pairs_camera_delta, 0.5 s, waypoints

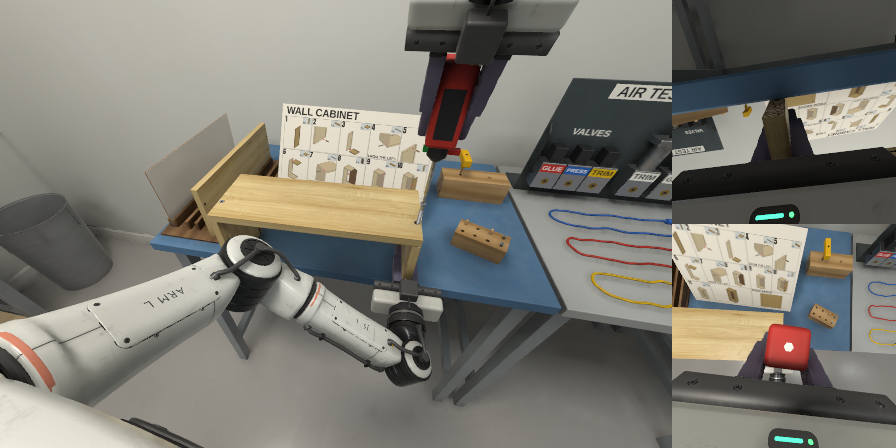R 151 -138 371, 12 40 91, 96 17 -20, 42. L 161 57 623, 17 -66 73, -99 -11 13, 16. Base. Camera 503, 0 -74 -68

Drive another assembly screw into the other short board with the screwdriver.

R: position x=+0 y=+3 z=+2 rotation rx=+0.1 ry=+0.0 rz=+0.0 grip=-10 | L: position x=+0 y=-1 z=-1 rotation rx=+0.0 ry=-0.3 rz=+0.3 grip=-16 | base forward=+0 left=+0 turn_left=+0.0
